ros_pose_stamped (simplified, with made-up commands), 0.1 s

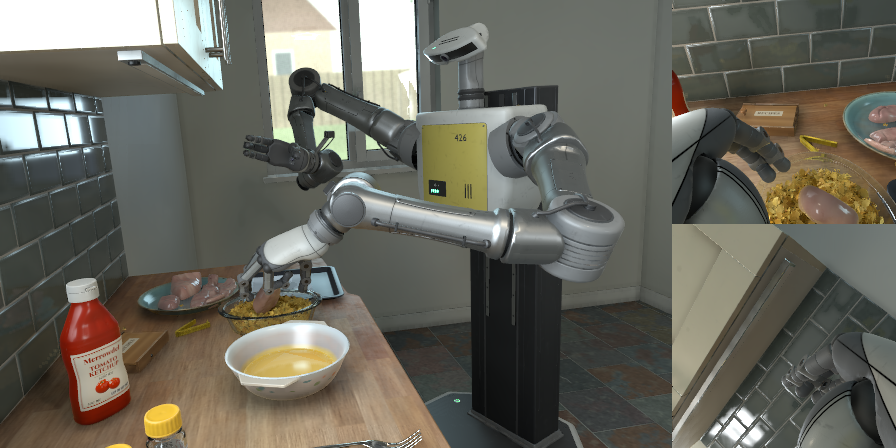R 503 -217 317, 63 77 11, 72 -63 28, 104, tips 9 -10 133, 25 112 135, 7 113 135, -11 113 131. L 676 102 84, -5 -49 -87, -98 19 -5, 82, tips 11 -2 134, 26 -100 136, 7 -100 135, -11 -43 71. Camera 1036 889 370, -52 -83 -20, -84 54 -6
right_pose: {position: {x: 0.5035, y: -0.2175, z: 0.3173}, orientation: {x: -0.556, y: -0.368, z: -0.712, w: 0.222}}
right_gripper: {position: 0.1037}
right_thumb: {thumb_x: 0.0088, thumb_y: -0.0099, thumb_z: 0.1331}
right_index: {index_x: 0.0249, index_y: 0.1122, index_z: 0.1349}
right_middle: {middle_x: 0.0065, middle_y: 0.1127, middle_z: 0.1354}
right_ring: {ring_x: -0.0114, ring_y: 0.1131, ring_z: 0.1314}
left_pose: {position: {x: 0.6762, y: 0.1015, z: 0.0838}, orientation: {x: 0.610, y: -0.750, z: 0.183, w: 0.181}}
left_gripper: {position: 0.0822}
left_thumb: {thumb_x: 0.0106, thumb_y: -0.0019, thumb_z: 0.1339}
left_index: {index_x: 0.0256, index_y: -0.1003, index_z: 0.1356}
left_middle: {middle_x: 0.0071, middle_y: -0.1002, middle_z: 0.1353}
left_ring: {ring_x: -0.0108, ring_y: -0.0430, ring_z: 0.0711}

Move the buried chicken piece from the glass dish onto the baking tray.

right_pose: {position: {x: 0.5034, y: -0.2177, z: 0.3173}, orientation: {x: -0.556, y: -0.368, z: -0.712, w: 0.222}}
left_pose: {position: {x: 0.6730, y: 0.0961, z: 0.0863}, orientation: {x: 0.588, y: -0.778, z: 0.178, w: 0.135}}
left_gripper: {position: 0.0663}
left_thumb: {thumb_x: 0.0126, thumb_y: -0.0109, thumb_z: 0.1339}
left_index: {index_x: 0.0256, index_y: -0.0913, index_z: 0.1356}
left_middle: {middle_x: 0.0071, middle_y: -0.0902, middle_z: 0.1353}
left_ring: {ring_x: -0.0108, ring_y: -0.0430, ring_z: 0.0710}
